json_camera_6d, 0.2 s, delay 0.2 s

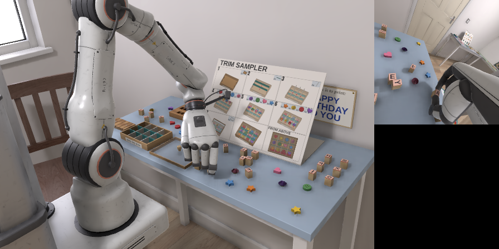R 69 145 1086, 8 92 39, 10 38 -92, 6, tips 25 47 154, 25 84 157, 9 63 91, -14 60 82, -31 58 74. Base. Camera 623, -8 -90 -43
{"arm": {"position": [0.069, 0.145, 1.086], "rotation": [0.992, -0.110, 0.064, 0.102, 0.383, -0.918], "gripper": 0.006, "thumb": [0.025, 0.047, 0.154], "index": [0.025, 0.084, 0.157], "middle": [0.009, 0.063, 0.091], "ring": [-0.014, 0.060, 0.082], "little": [-0.031, 0.058, 0.074]}, "base": [0.000, 0.000, 0.000]}

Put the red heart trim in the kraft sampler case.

{"arm": {"position": [0.069, 0.150, 1.090], "rotation": [0.990, -0.117, 0.080, 0.119, 0.380, -0.917], "gripper": 0.000, "thumb": [0.024, 0.050, 0.153], "index": [0.026, 0.080, 0.156], "middle": [0.009, 0.063, 0.091], "ring": [-0.014, 0.060, 0.082], "little": [-0.031, 0.058, 0.074]}, "base": [0.000, 0.000, 0.000]}
